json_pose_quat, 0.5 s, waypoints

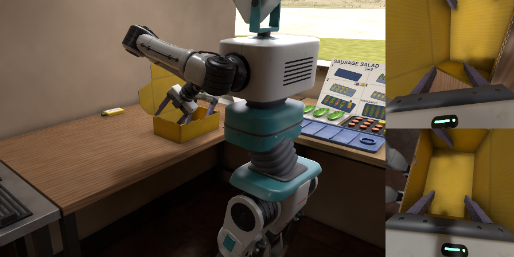R 476 -96 19, -3 49 -87, 100 6 0, 96. L 481 83 76, 63 15 -76, -74 -21 -64, 87. Base. Camera -564 927 550, 67 -65 -36, -69 -72 0
{"right": {"position": [0.476, -0.096, 0.019], "rotation": [0.183, -0.664, -0.704, -0.173], "gripper": 0.096}, "left": {"position": [0.481, 0.083, 0.076], "rotation": [0.266, -0.746, 0.570, -0.218], "gripper": 0.087}, "base": [0.000, 0.000, 0.000]}

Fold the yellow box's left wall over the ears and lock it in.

{"right": {"position": [0.476, -0.101, 0.002], "rotation": [0.171, -0.668, -0.706, -0.160]}, "left": {"position": [0.476, 0.084, 0.050], "rotation": [0.262, -0.773, 0.552, -0.171], "gripper": 0.088}}
